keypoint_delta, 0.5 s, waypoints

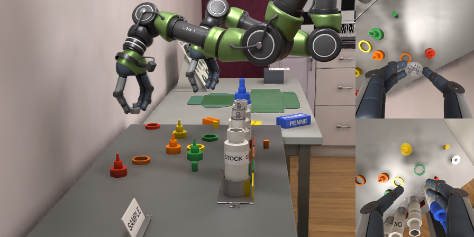R 70 300 1672, 1 100 1, 75 -2 66, 45, tips 0 -32 146, 12 31 147, -12 31 147. L -129 304 1418, 1 100 1, -71 2 -70, 30, tips 0 24 145, 12 -24 147, -12 -23 147. Base. Camera 483, -1 23 97, 100 3 0

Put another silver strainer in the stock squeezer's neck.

R500467500497501497504501503t500500500i500501500m500500500 L500467500511500511490501490t500497499i500503499m500503499 B500500500
